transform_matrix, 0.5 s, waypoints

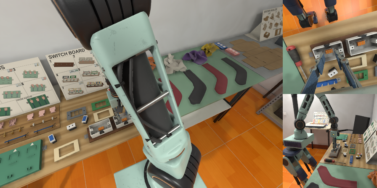R 376 60 85, 1 0 -100, -4 100 0, 38. Base. Camera -8 105 687, 60 -25 -76, -38 -93 0
matrix: -0.999 -0.039 0.012 0.376 -0.039 0.999 0.001 0.060 -0.012 0.001 -1.000 0.085; gripper: 0.038
base: 0.000 0.000 0.000

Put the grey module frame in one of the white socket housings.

matrix: -1.000 -0.022 0.009 0.472 -0.022 1.000 0.000 0.209 -0.009 0.000 -1.000 0.094; gripper: 0.034
